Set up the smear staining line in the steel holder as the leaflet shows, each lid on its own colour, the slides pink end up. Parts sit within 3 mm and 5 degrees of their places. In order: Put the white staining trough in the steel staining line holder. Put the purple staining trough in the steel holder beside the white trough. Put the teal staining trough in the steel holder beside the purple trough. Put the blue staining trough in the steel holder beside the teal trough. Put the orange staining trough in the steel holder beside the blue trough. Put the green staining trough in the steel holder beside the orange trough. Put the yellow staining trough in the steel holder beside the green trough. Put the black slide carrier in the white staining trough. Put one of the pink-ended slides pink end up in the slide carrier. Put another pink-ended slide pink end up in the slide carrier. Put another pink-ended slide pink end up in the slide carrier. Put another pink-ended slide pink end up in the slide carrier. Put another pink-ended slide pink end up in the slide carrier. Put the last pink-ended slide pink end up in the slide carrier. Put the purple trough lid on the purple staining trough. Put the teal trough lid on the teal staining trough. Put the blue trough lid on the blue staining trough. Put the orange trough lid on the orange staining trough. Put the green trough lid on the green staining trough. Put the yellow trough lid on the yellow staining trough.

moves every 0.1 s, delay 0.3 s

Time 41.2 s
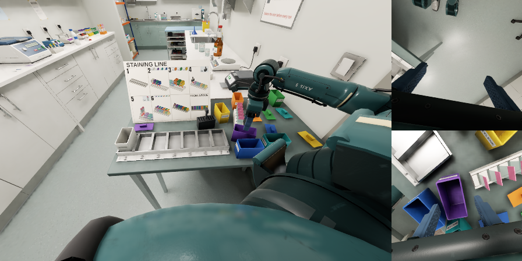C545 R556595353500600500534500594066e612545304 L407550261501600500418500443110e389493188 E466545

R500515492499501500500
R500519493
R500519497
R500517500
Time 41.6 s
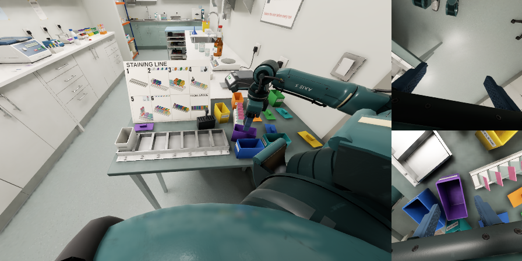C545 R556596353500600500533500594066e612545304 L407550261501600500418500443110e389493188 E466545

R500513500
R500507500
hold
hold
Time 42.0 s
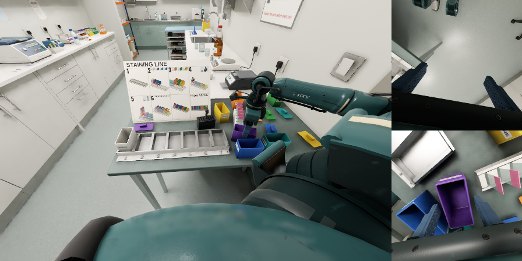C545 R556603351500600499534501594066e612545303 L407550261501600500418500443110e389493188 E466545

hold
R500500500500500500478
hold
hold
hold
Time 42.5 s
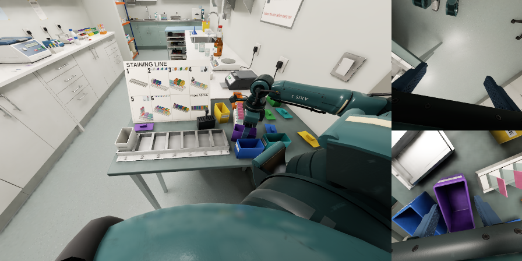C545 R556605351500600499534501594066e612545303 L407550261501600500418500443110e389493188 E466545

hold
hold
R499492500
R497478499500499500500
R488469499500494500500
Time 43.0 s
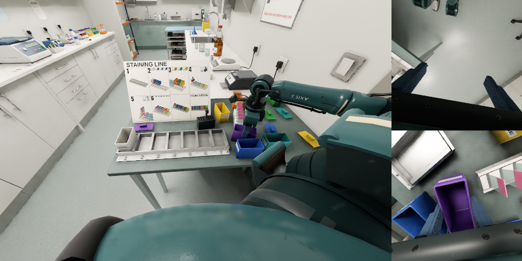C545 R556605351500600499534501594049e612545303 L407550261501600500418500443110e389493188 E466545

R475471498500487500500
R464480498500482500500
R461490497500480500500
R461496497500480500500
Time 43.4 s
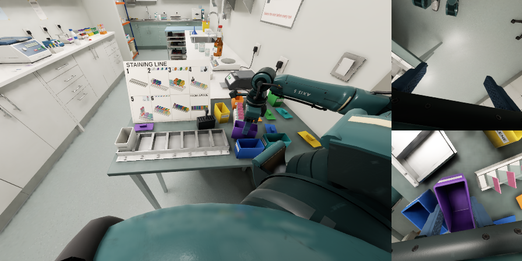C545 R554598351500600499531501595049e612544304 L407550261501600500418500443110e388493189 E466545

R461498497500480500500
R461498497500481501500
R460499497500480501500e473481524
R461499497500480500500e472480523
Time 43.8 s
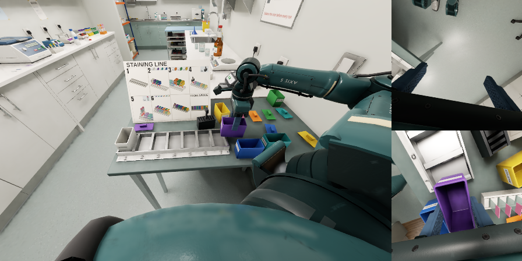C545 R539592350501600499504501600049e604538315 L407550261501600500418500443110e389493188 E466545

R462498498501481500500
R461499497500481500500
R461499497500480501500
R460498497500480501500
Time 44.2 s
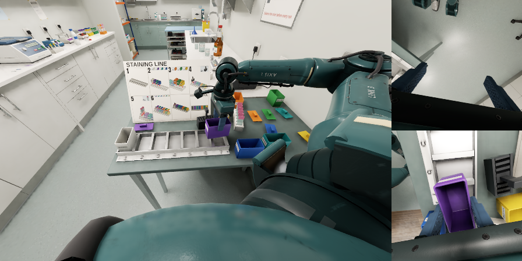C545 R523592349501600499476501597049e593530325 L407550261501600500418500443110e389493188 E466545

R461499497500480500500
R461499497500480500500
R461499497500480501500
R462498497501481501500e464493509
